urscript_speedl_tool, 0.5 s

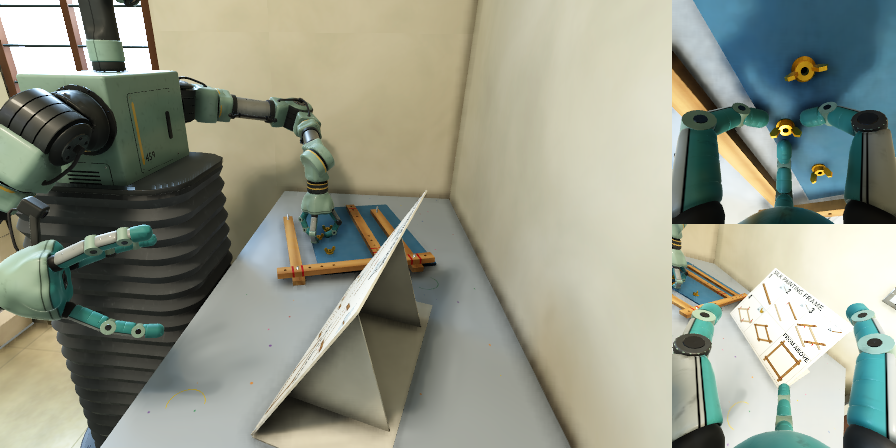R -245 257 427, 91 7 41, 41 4 -91, 142, tips 0 -82 147, 71 41 147, -71 41 147. L -47 492 1002, 0 100 0, 94 0 34, 38, tips 0 28 133, 23 -13 132, -24 -13 132. Base. Camera 500, 1 41 91, 100 -1 0

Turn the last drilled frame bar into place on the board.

speedl(in_tool([0.000, 0.000, 0.000, 0.00, 0.00, 0.00]), a=5) # right
rq_move(0) # right
set_thumb([0.000, 0.000, 0.000]) # right
set_index([0.000, 0.000, 0.000]) # right
set_middle([0.000, 0.000, 0.000]) # right
speedl(in_tool([-0.001, 0.001, -0.073, 0.00, 0.00, 0.00]), a=5) # left
rq_move(180) # left
set_thumb([0.000, 0.003, 0.001]) # left
set_index([0.002, -0.002, 0.000]) # left
set_middle([-0.001, -0.001, 0.000]) # left
set_base([0.000, 0.000, 0.000])
